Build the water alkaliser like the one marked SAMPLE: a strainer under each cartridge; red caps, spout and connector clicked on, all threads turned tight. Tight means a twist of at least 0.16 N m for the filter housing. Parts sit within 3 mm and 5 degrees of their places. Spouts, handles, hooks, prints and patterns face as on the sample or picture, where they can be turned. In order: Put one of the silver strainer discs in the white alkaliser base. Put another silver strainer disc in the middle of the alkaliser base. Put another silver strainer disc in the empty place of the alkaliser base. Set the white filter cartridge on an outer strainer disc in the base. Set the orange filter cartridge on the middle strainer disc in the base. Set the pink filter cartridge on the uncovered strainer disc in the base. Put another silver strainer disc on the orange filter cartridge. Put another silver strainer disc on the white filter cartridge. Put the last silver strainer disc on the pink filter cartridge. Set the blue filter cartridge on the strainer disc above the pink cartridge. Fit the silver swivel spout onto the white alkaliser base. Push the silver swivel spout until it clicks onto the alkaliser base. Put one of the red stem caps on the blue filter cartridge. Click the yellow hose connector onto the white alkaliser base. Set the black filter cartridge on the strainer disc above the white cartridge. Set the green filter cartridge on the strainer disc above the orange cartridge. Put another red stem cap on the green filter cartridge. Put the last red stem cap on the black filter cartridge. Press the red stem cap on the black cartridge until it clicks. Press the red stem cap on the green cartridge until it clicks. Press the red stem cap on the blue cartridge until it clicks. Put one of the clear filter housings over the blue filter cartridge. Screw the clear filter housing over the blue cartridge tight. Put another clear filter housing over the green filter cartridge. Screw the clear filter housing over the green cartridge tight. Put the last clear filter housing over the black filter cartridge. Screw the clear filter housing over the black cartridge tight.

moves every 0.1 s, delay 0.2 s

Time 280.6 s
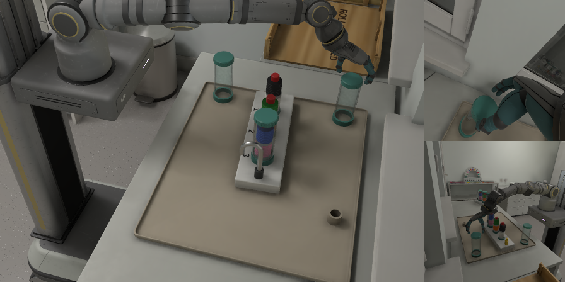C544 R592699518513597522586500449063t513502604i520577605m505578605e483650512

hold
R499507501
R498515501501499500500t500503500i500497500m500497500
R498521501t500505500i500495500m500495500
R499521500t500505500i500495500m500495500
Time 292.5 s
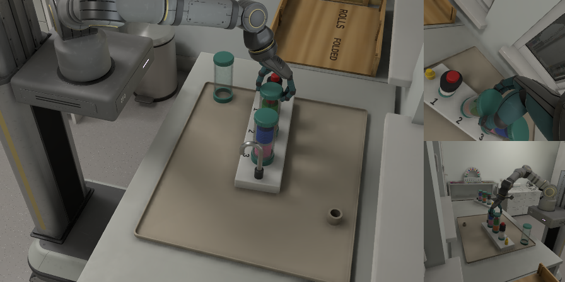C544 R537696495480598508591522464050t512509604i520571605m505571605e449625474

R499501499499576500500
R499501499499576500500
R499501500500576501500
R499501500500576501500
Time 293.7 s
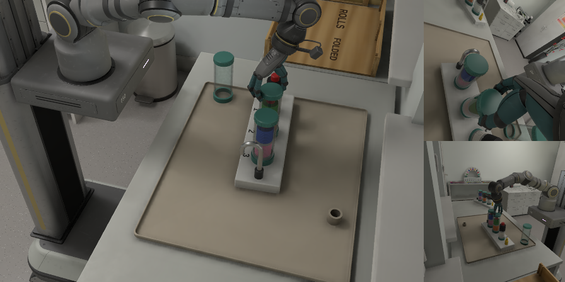C544 R537696496521598502403521490049t512509605i520571605m505571605e475636497

R501501500500576500500e490505477
R501502499500576500500e481502465
R501502499501576500500e472502456
R501501499501576500500e466498455
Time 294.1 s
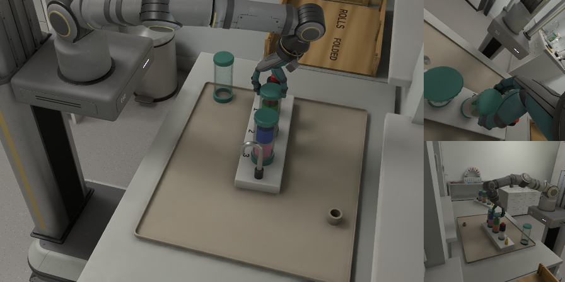C544 R537696496517598487422521558050t513509605i520571605m505571605e475639494

R501501499500576500500e461495457
R501501499500577500500
R501501499500577500500
R501501498500576499500
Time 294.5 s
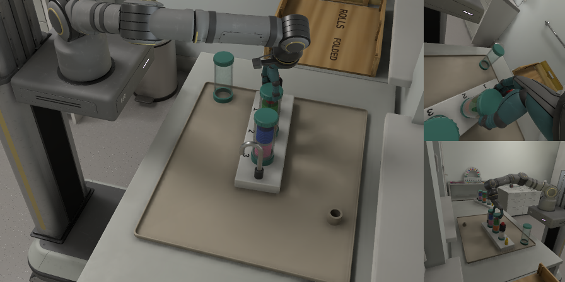C544 R537696495499598479503522598050t513509605i520571605m505571605e463637477

R500501498500574500500t502515498i499492500m500493499
R500501498500565500500t501505500i500497500m500498500
R500501499501553500500t500499500i500501500m500501500
R499501499500534499500t500499500i500501500m500501500
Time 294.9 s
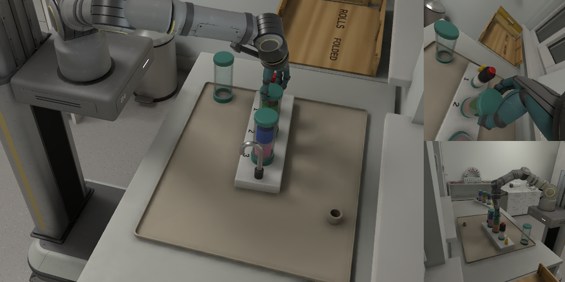C544 R537696495485598485568522570050t513509605i520571605m505571605e454628475

Rt500498500i500502500m500502500
R499500499500506500500t500498500i500503500m500502500
R500500499t500494500i500506500m500506500
Rt500493500i500507500m500508500
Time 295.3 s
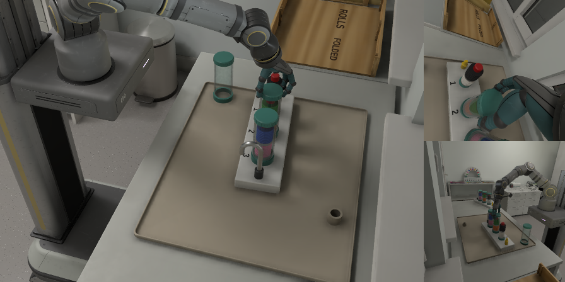C544 R537696495481598492589521540054t512506605i520573605m505573605e450619480

hold
Rm500503500
R500498500500494500500
R500494500500482500500
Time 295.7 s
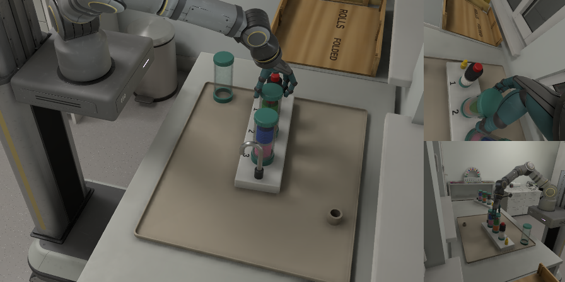C544 R537696495481598492590521539068t512500605i520580605m505581605e450619480

R500491500500466500500
R500491500500451500500
R499493500500440500500
R499496501501434500500
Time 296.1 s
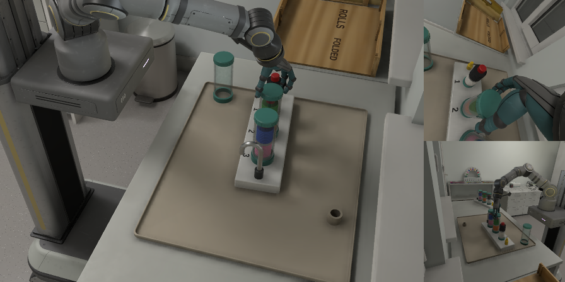C544 R537695495483598488579521558069t512499605i520581605m505581605e451621478

R499499500501432500500
R499500500501432500500
R498501500500432500500
R498500500500432500500
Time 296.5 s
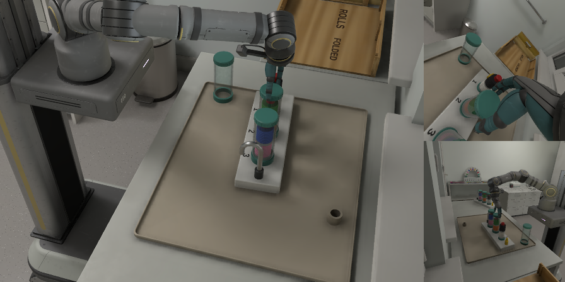C544 R537693495497598479510521597069t512499605i520581605m505581605e461636476

R498501500500432500500t500504500i500495500m500495500
R498504499500432500500
R499506499500437500500i500495500m500495500
R499508499500446500500t500504500i500495500m500495500
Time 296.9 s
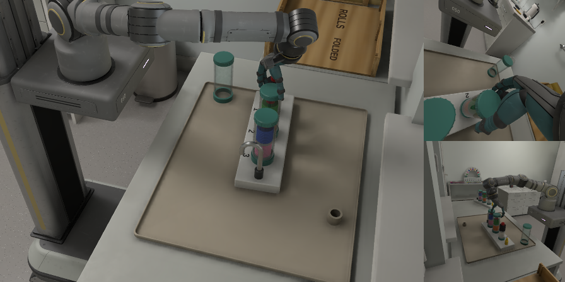C544 R537694495511598483447521582065t512501605i520578605m505579605e469641483

R499507500500462500500t500504500i500495500m500495500
R499505500500478500500i500495500m500495500
Rt500503500i500495500m500498500
Rt500503500i500499500m500501500
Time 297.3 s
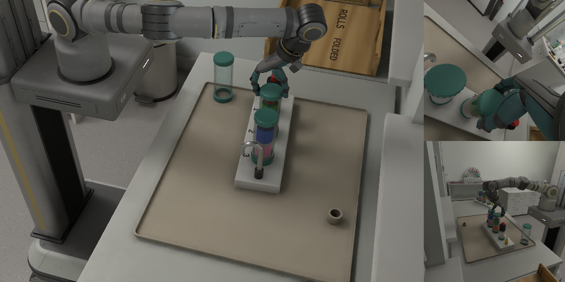C544 R537696495519598492411520540055t512505605i520572605m505573605e475644491

Rt500500499m500499500
Rt500506500i499496500m500496500
R500499499500502500500t501513499i499492500m500492499
R500499500500512500500t501518499i499490500m500491499
R501500500500526500500
R501500500499544500500t501518498i499489499m500489498
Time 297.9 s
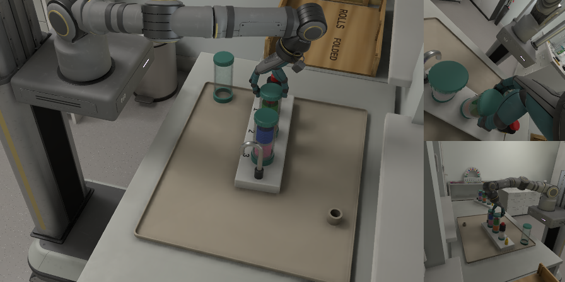C544 R537696495519598493409520537050t513508604i520571605m505571605e475644491

R501500500499558500500
R501500500500566500500i499488499
R502500500500570499500i499489499
R502500499500571499500
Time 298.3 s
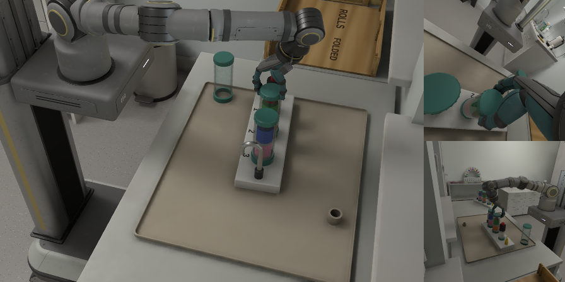C544 R537697495513598484437521575049t512509605i520570605m506571605e471643485

R502500499500571500500
R502500499500571500500e463473479
R501500498500571500500
R501500498499571500500
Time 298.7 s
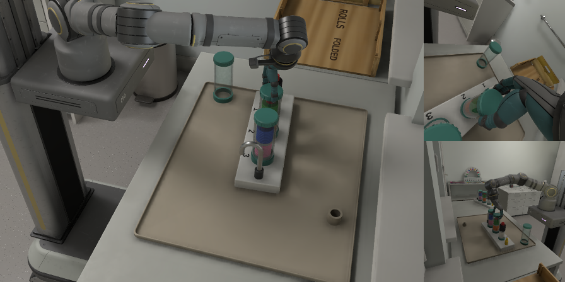C544 R537697495500598479499521598049t513509605i521570605m506571605e463638477

R501500498499569500500t501513499i499492499m499492499
R500500498500561500500t500504500i500497500m500497500
R500500498500549499500t500499500i500501500m500501500
R500500498500531499500t500499500i500502500
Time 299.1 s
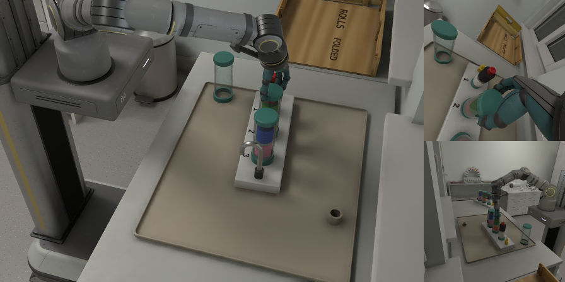C544 R537697495484598485569522569050t513508605i521570605m506571605e453627475

Rt500498500i500502500m500502500
Rt500498500i500502500m500502500
Rt500494500i500506500m500506500
Rt500493500i499508500m500507500
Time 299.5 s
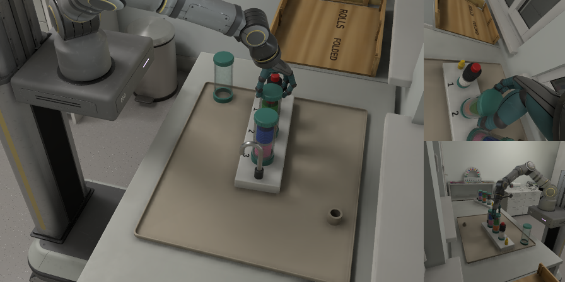C544 R537697495481598494593520532054t512506605i521572605m506573605e450617481

Ri499506500
hold
R499497500500494500500
R499494500500482500500
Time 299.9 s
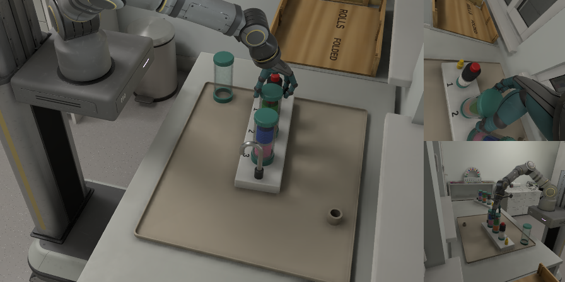C544 R537697495480598494593521532067t512500605i520579605m506579605e450617481

R499491500500464500500
R500491500500447500500
R500493500500435500500
R499496500500429500500
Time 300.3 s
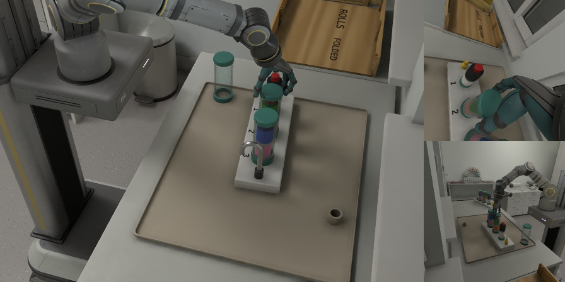C544 R537695495482598489583521552069t512498605i520580605m506580605e451623477

R499499500500427500500
R498500500501426500500
R498502500501426500500t500504500i500495500m500495500
R498505500500426500500
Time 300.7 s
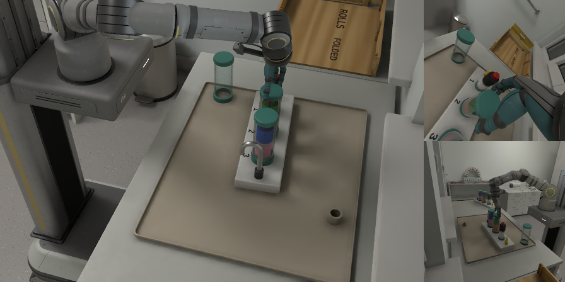C544 R537694495494598480531521593069t512498605i520580605m506580605e457633475

R498507500500432500500t500504500m500495500
R499508500499442500500t500504500i500495500m500495500
R499507500499459501500t500504500i500495500m500495500
R499504499499477500500t500504500i500495500m500495500
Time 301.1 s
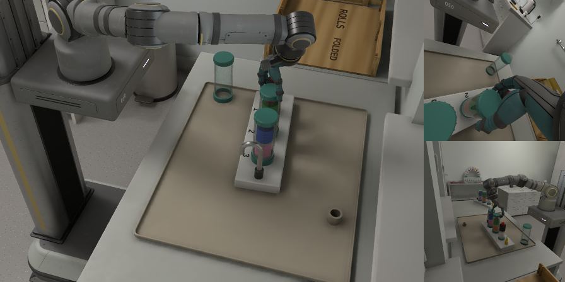C544 R537695495511598483453520586061t512502605i520575605m506576605e469642483

R500502499t500504500i500501500m500501500
R500500499500497500500t500504500i500501500
R500500499t500501500i500498500m500498500
Rt501507500i500494500m500494500
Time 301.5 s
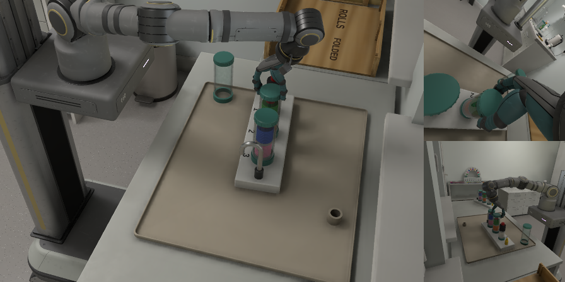C544 R537697495516598487425520563053t512506605i520572605m506572605e473644488

R500500499500503500500t501515499i499491500m500490499
R500500499500513500500t501518498i499491499
R501500499500527500500t501518498i499490499m500490498
R501500500499545500500
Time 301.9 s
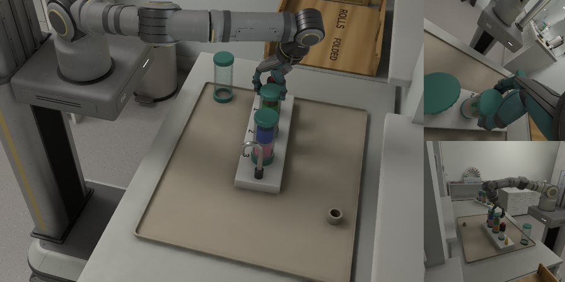C544 R537697495515598487425520563050t512508605i520571605m506571605e474645488

R501500500499559500500t502517498
R501500500499568500500
R502500499500572500500
R502500499500573499500e461475475
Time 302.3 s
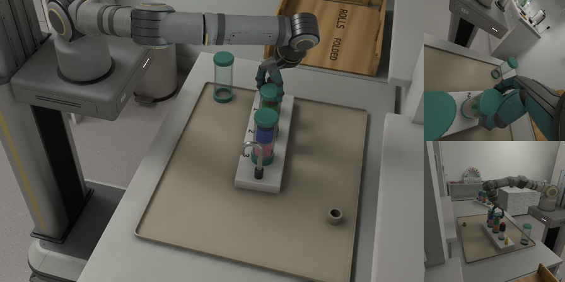C544 R537697495507598480464521591050t512509605i520571605m506571605e467641480

R501500498500573499500
R501500498500573499500
R501500498500572500500t501513499i499492500m499492499
R500500498500563500500t500504500i500497500m500497500
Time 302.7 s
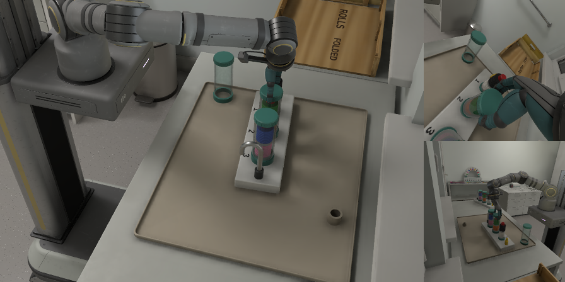C544 R537697495491598481542521588050t513509605i520571605m506571605e455632474

R500500498500551500500t500499500i500501500m500501500
R500500498500532500500t500499500i500501500
Rt500498500i500502500m500502500
Rt500498500i500502500m500502500
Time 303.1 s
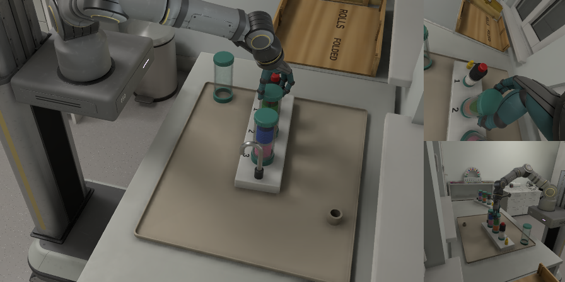C544 R537697495481598491588521542053t513507605i521572605m506572605e450619479

R500500500500501500500t500494500i500506500m500506500
Rt500493500i499507500m500507500
hold
R500499500
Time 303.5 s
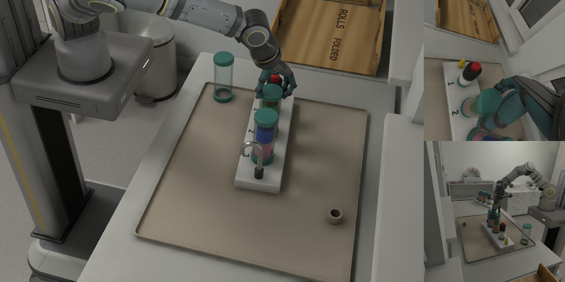C544 R537697495480598493592521534057t513505605i521575605m506575605e450619480

R500497500500493500500
R500493500500482500500
R499491500500466500500m499500500
R499491500500450500500
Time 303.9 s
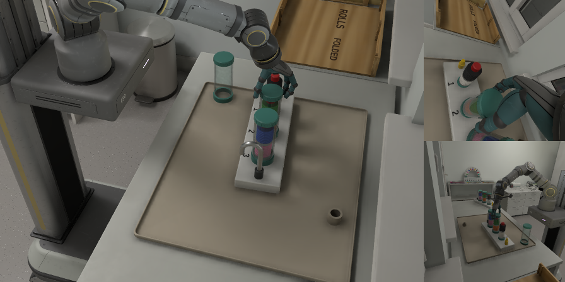C544 R537697495480598492591521537069t512499605i520580605m506580605e450620479

R499494500501439500500
R499497500501433500500
R499499500501432500500
R499500500500431499500
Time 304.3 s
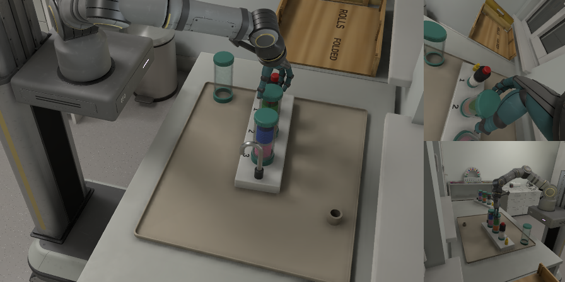C544 R537694495486598484565522573069t512499605i520580605m505580605e453627475

R499502501500431500500t500504500i500494500m500495500
R498504500500431500500
R498507500500436500500m500495500
R498508500500446500500t500504500i500495500m500495500
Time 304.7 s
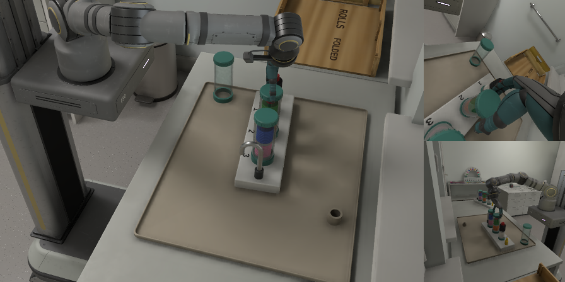C544 R537694495501598479496521598068t512499605i520579605m505580605e463639477

R499507500500461500500i500499500m500495500
R499504500500478500500t500504500m500495500
R500502499t500503500m500495500
Rt500504500m500501500
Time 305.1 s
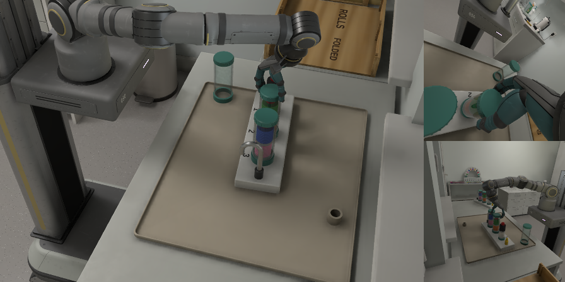C544 R537697495513598484437521575056t513504605i520573605m505573605e472644486

hold
Ri500497500m501498500
Rt501508499i500494500m500492499
Rt501515499i500491500m500489499
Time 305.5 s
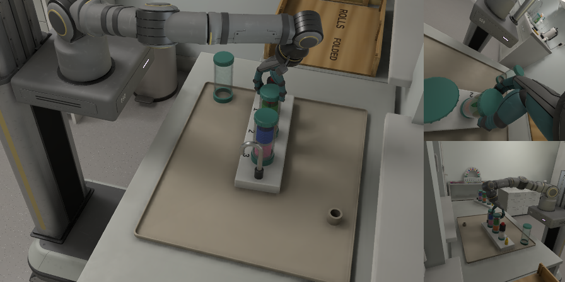C544 R537697495514598486431520570053t512507605i520573605m505573605e473645487

R500500499500506500500t501516498i500491500m500489498
R500500499500518500500t501518498i499490500m500488498
R500500499499534500500m500488498
R501500499499550500500
R501500499499562500500t502517498
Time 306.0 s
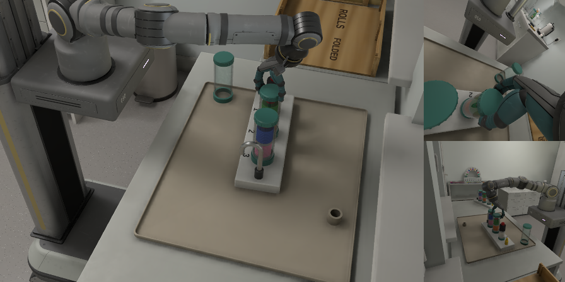C544 R537697495513598484439520577050t512509604i520571605m505571605e472645486

R501500499500568500500
R501500499500570500500
R501500499500570500500e464472482
R501500499500570500500
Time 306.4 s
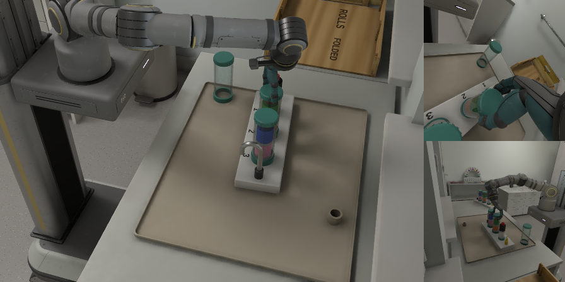C544 R537697495497598479509521597050t513509605i520571606m505571605e461638476

R501500498500570500500
R500500498500565500500t501509500i500495500m500494500
R500500498500555500500t499500500i500501500m500501500
R500500499500540500500t500499500
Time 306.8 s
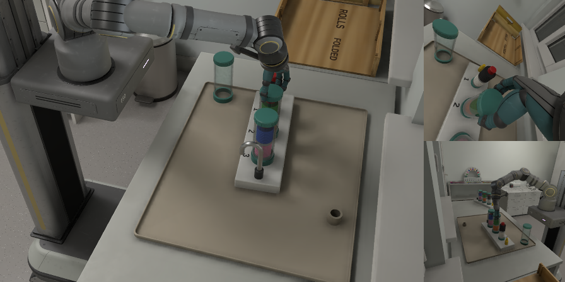C544 R537697495483598487575521563050t513508605i520571606m505571605e452626475

R500500499t500499500i500502500m500502500
R500500499499510500500t500498500i500502500m500502500
Rt500498500i500503500m500503500
Rt500491500i500508500m500507500
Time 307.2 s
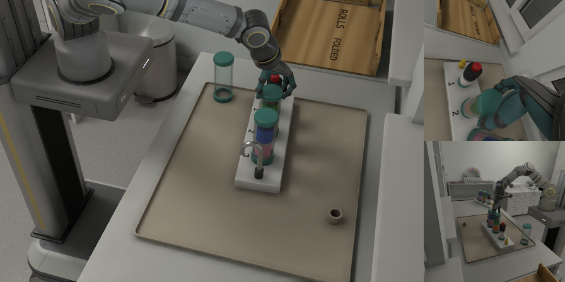C544 R537697495480598493592521534054t512506605i520573606m505573605e450619479

R500499500500500500500t500493500i500506500
hold
R500499500500498500500
R500496500500487500500
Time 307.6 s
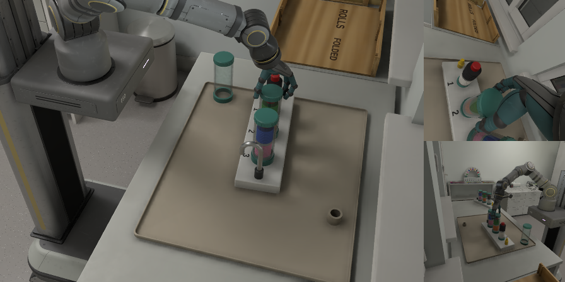C544 R537697495480598493592521532068t512499605i520580606m505579605e450619480

R500493500500474500500
R500491501500456500500
R499492500501443500500
R499494501501434500500
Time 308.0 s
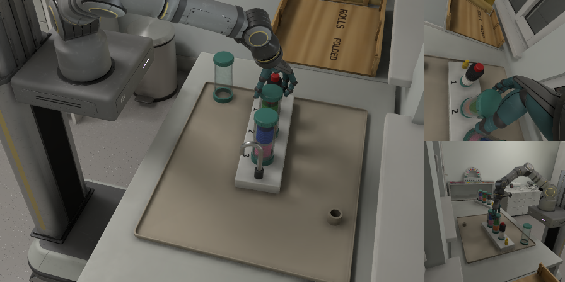C544 R537696495482598488582522553069t512499605i520580606m505580605e451623477

R499497500501431500500
R498499500501429500500
R498501500500429500500t500502500i500498500m500497500
R498504500500429500500t500504500i500496500m500495500
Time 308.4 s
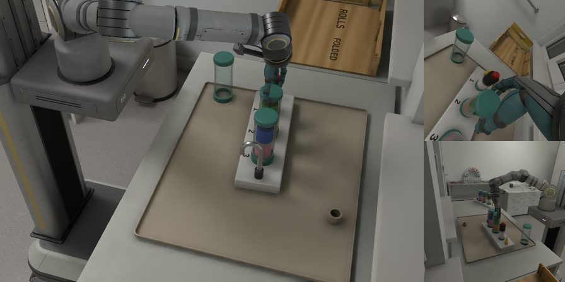C544 R537694495493598480533521592069t512499605i520580606m505580605e456633474

R498506500500431500500
R498508500500440500500t500503500i500496500m500495500
R499508500500451500500t500503500i500496500m500495500
R499505500500469500500t500503500i500496500m500495500
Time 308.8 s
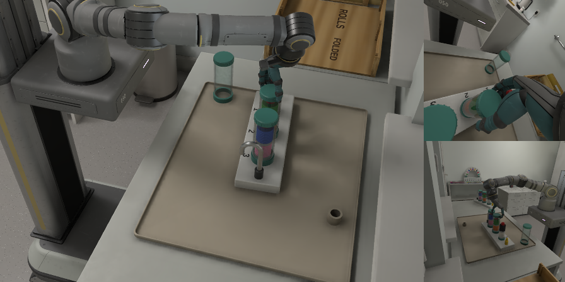C544 R537696495511598482450520584061t513503605i520576606m505575605e470643483

Rt500504500i500496500m501500500
Ri500496500m500501500
Rt500503500i500496500
R500500499t500503500i500501500m500501500
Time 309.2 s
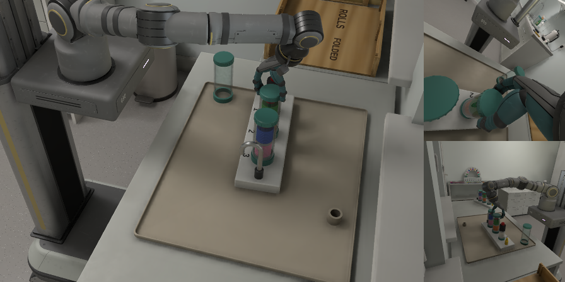C544 R537697495515598486429520568054t513506605i520572606m505573605e473645487

Ri499499500m500498500
Rt501510500i499495500m500494500
Rt501516499i499490500m500491499
Rt501516498
Rt501517498i499489499m500491498
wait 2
R500499499500512500500
R501500499500525500500
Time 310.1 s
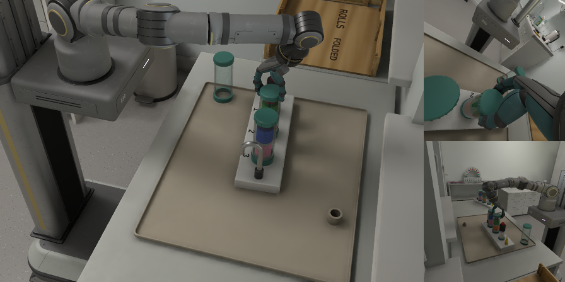C544 R537697495515598486429520568050t512509605i520571605m505571605e473645487

R501500500499544500500
R501500500499557500500
R501500499499566500500
R502499499500569499500
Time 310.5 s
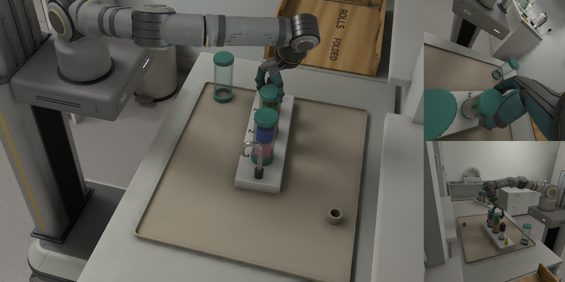C544 R537698495508598481460521589050t512509605i520571605m505571605e469643482

R502500499500570499500
R501500499500570499500e464470484
R501500498500570500500
R501500498500568500500t501513499i500492500m500493500
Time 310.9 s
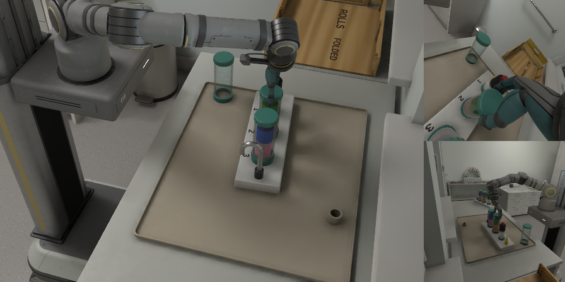C544 R537698495494598479525522594050t512509605i520571605m505571605e461638475

R501500498500560500500t500504500i500497500m500498500
R500500498500549499500t500499500i500501500m500501500
R500500499500531499500t500499500i499501500m500501500
R500499499t500498500i499502500m500502500
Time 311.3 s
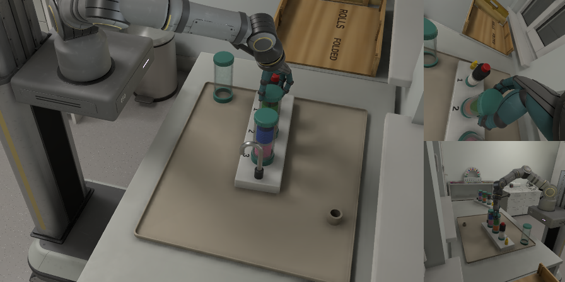C544 R537698495481598490585521548052t512508605i521572605m506572605e451623477

Rt500498500i500502500m500502500
Rt500494500i500506500m500506500
Rt500492500i500507500m500507500
Ri500505500m500505500
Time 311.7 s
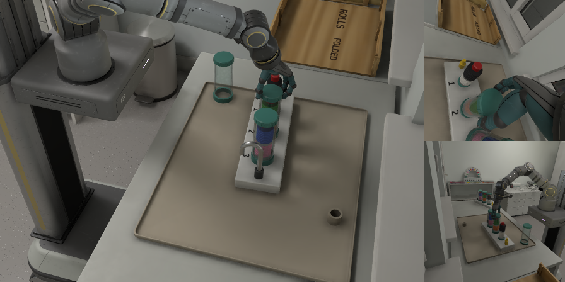C544 R537698495481598492591521536056t512506605i520574605m506574605e450620479

hold
R500498500500494500500t501499500
R500494500500483500500
R500492500500468500500
